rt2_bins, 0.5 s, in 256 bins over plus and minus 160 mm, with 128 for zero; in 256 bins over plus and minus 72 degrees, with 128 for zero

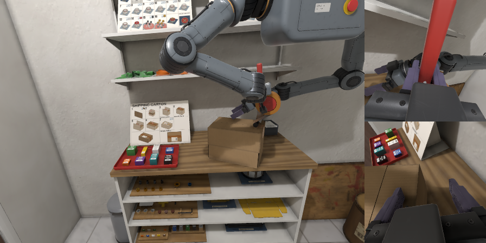R 303 151 211, 35 74 -57, 90 -43 -1, 94. L 138 86 392, 82 -57 -4, -56 -81 15, 26. Base. Camera -661 553 545, 94 -8 -34, -11 -99 -7

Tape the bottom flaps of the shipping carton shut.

0 128 128 125 128 128 128 0 170 190 104 81 159 121 255 128 128 128
